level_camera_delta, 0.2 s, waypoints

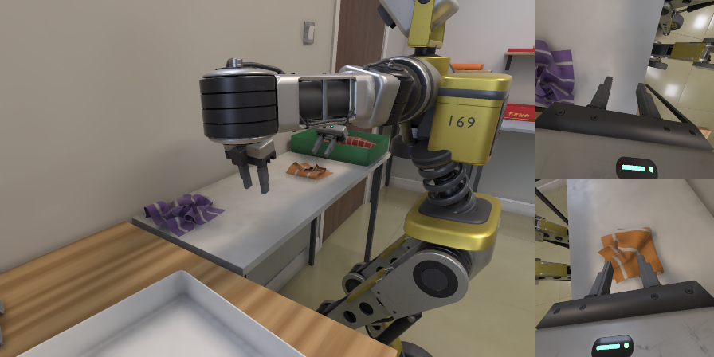R 202 342 1188, -49 65 -58, -76 0 65, 43. L -25 289 718, 15 97 19, 79 -1 -61, 42. Base. Camera 413, 0 35 94, 100 -1 0

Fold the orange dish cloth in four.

R500493501505500495500 L500500500
